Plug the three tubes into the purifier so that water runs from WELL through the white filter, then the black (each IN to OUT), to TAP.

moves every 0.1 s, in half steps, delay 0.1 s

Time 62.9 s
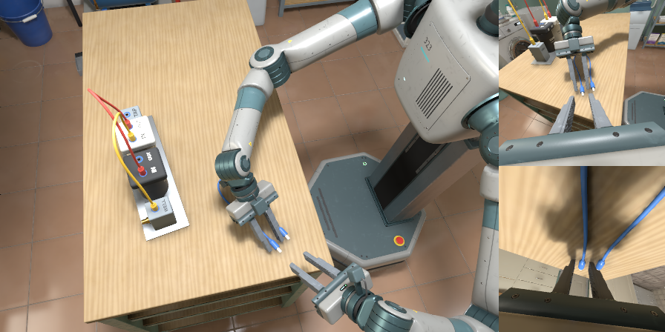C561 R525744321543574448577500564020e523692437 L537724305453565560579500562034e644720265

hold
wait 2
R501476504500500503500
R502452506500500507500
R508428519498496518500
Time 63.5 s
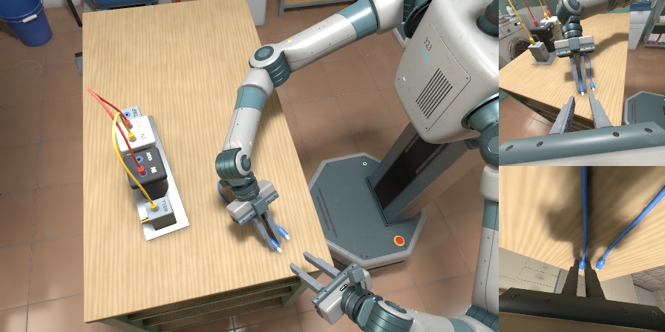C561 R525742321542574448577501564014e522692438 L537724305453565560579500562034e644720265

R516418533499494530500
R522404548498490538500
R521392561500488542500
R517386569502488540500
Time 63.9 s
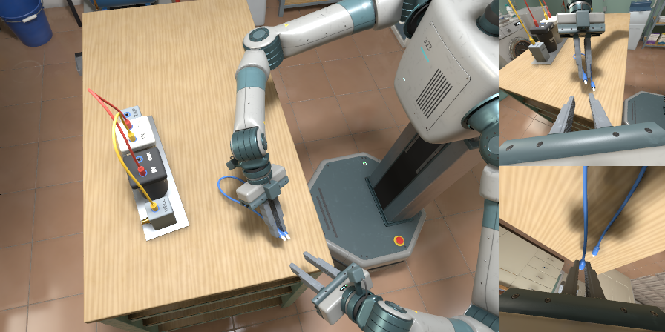C561 R527728327530580449573515566014e517683445 L537724305453565560579500562034e644720265

R509384572503488542500
R502384575506486543500
R490384576507486544500
R477388575510486545500
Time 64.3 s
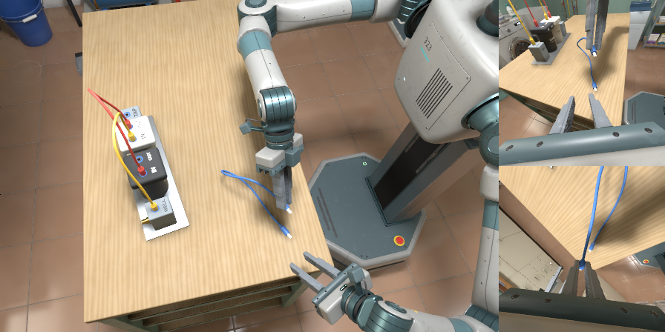C561 R528708339512587451562532572014e512665454 L537724305453565560579500562034e644720265

R467394575510486545500
R453404572512486545500
R441412569514486544500
R429422563516486543500
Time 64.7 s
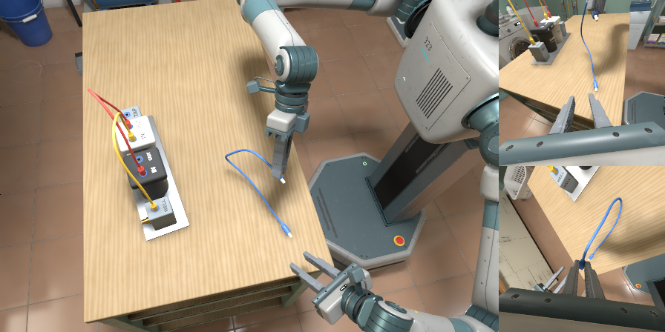C561 R522691351491590456546542578014e511647462 L537724305453565560579500562034e644720265

R417432559517486542500
R406444554518486543500
R395454550520486542500
R385464545520486542500e510456517
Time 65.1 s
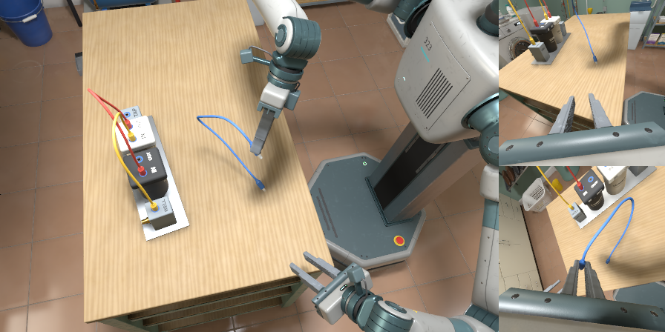C561 R507680361473589464527543586014e513634467 L537724305453565560579500562034e644720265

R374474540523486543500
R365488535525488541500
R360500531525490539500
R357512523524490537500
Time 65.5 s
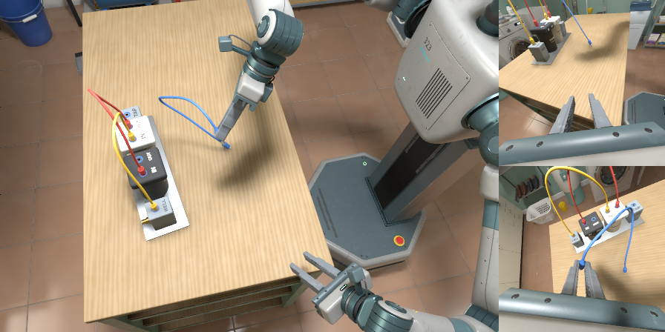C561 R485676367454585473510535593014e514628470 L537724305453565560579500562034e644720265

R359522519523490535500
R363532511524490534500
R367540509523492533500
R372550503525492531500
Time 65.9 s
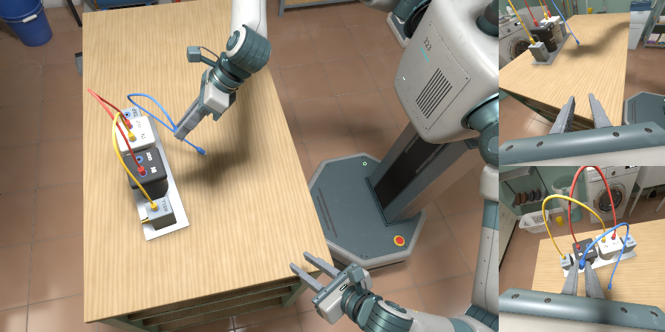C561 R461680370440578482499522597014e514630467 L537724305453565560579500562034e644720265

R381560501524492530500
R398566499524494527500
R418566499520496525500
R444562498516496518500
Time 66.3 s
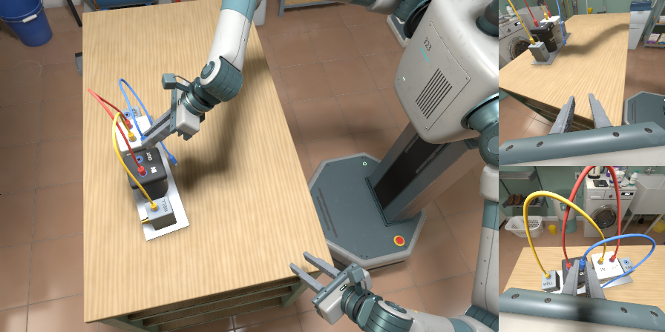C561 R441691370429569490493507599014e513635460 L537724305453565560579500562034e644720265

R469552498509496513500
R486534500505498507500
hold
R501504502
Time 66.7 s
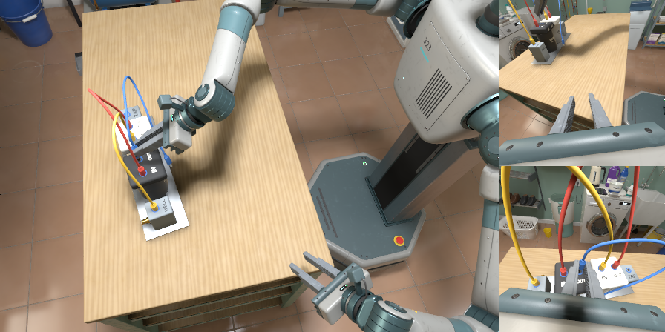C561 R434699370424564493491500600014e512641455 L537724305453565560579500562034e644720265

hold
hold
hold
hold
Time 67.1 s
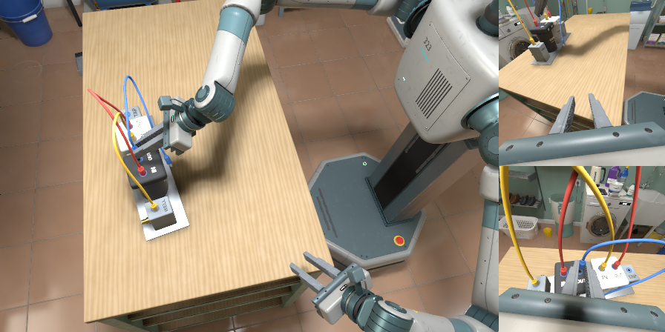C561 R434699369424564493491500600014e512642455 L537724305453565560579500562034e644720265

hold
hold
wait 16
R500506500501500502500
R499514498
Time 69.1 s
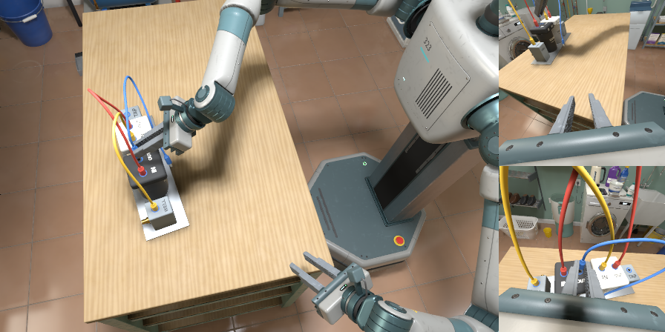C561 R434699369424564493491500600014e512642455 L537724305453565560579500562034e644720265

R499520498
R500516500
R502516503
R502518503
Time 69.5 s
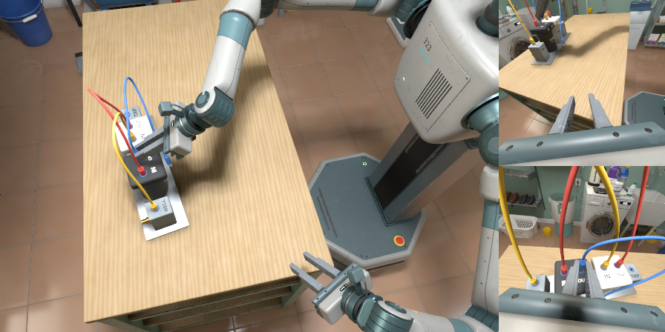C561 R434703369423564493491500600014e512644453 L537724305453565560579500562034e644720265

R502522503
R501526502
R501534502
R501536502
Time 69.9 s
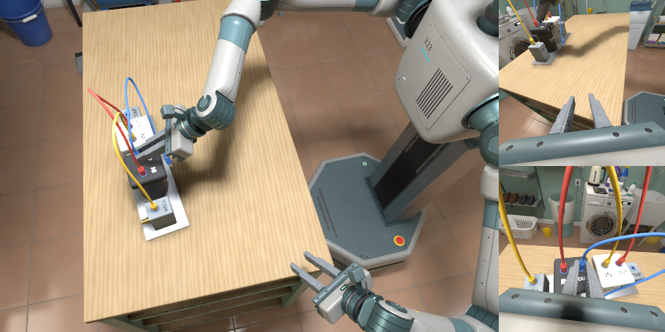C561 R434705369423563493491500600014e512646453 L538724305453565560579500562034e644720265

R501534502
hold
hold
hold
R502510503
